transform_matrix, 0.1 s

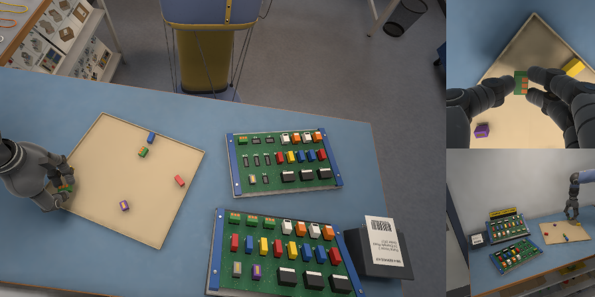R 789 -441 67, 1 0 -100, -99 -16 -1, 12, tips 0 -17 175, 15 17 178, -15 17 177. Camera 986 -111 657, -42 13 -90, 12 99 9
matrix: 0.158 -0.987 0.008 0.789 -0.987 -0.159 -0.003 -0.441 0.004 -0.007 -1.000 0.067; gripper: 0.012; thumb: 0.000 -0.017 0.175; index: 0.015 0.017 0.178; middle: -0.015 0.017 0.177

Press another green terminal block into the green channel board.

matrix: 0.158 -0.987 0.006 0.789 -0.987 -0.158 -0.003 -0.441 0.004 -0.006 -1.000 0.067; gripper: 0.000; thumb: 0.000 0.001 0.167; index: 0.015 0.001 0.171; middle: -0.015 0.003 0.172
